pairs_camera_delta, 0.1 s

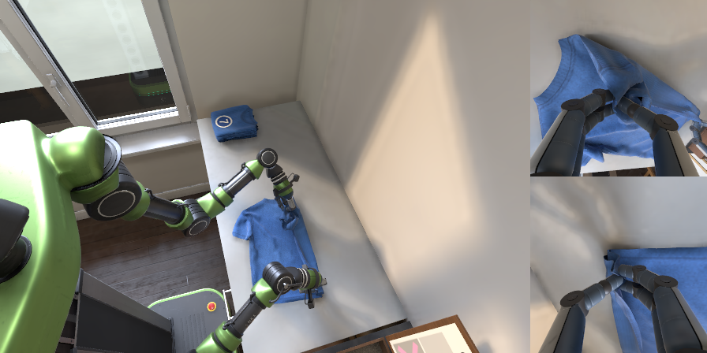R 174 390 1037, 31 49 82, -94 28 19, 0, tips 0 -3 141, 12 8 144, -12 7 145. L 89 128 1182, 18 73 66, 59 46 -67, 0, tips 0 5 142, 12 -6 145, -12 -7 144. Base. Camera 1925, 1 -56 -83

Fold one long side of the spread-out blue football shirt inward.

R: position x=-5 y=+2 z=+3 rotation rx=+0.1 ry=+1.3 rz=-1.5 thumb thumb_x=+0 thumb_y=+11 thumb_z=-6 index index_x=+0 index_y=-11 index_z=-6 middle middle_x=+0 middle_y=-12 middle_z=-5 | L: position x=-17 y=+9 z=+10 rotation rx=-1.5 ry=+2.6 rz=+1.9 thumb thumb_x=+0 thumb_y=-14 thumb_z=-7 index index_x=+0 index_y=+11 index_z=-5 middle middle_x=+0 middle_y=+12 middle_z=-5 | base forward=+0 left=+0 turn_left=+0.0
